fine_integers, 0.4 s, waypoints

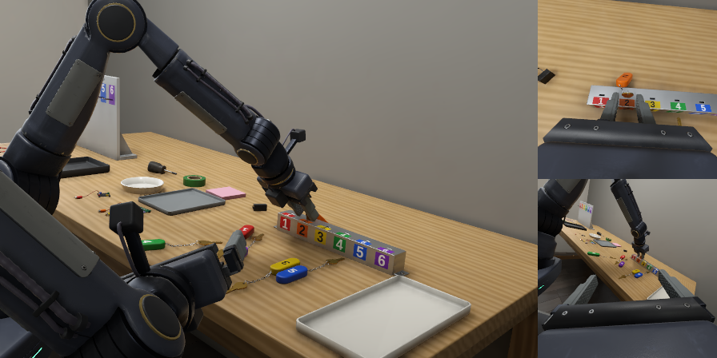R 450 -47 151, -8 99 -7, 90 10 43, 110. L 537 477 61, 40 56 -73, 80 -60 -1, 30. Camera 626 -637 405, -15 96 -24, 98 17 6
44995,-4736,15098,-9302,-16143,-14335,11000,53725,47682,6080,-23586,-11795,-9300,3008

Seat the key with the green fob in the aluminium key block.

45000,-4737,15091,-9302,-16143,-14337,11000,51952,46328,8977,-24256,-9476,-8854,3008
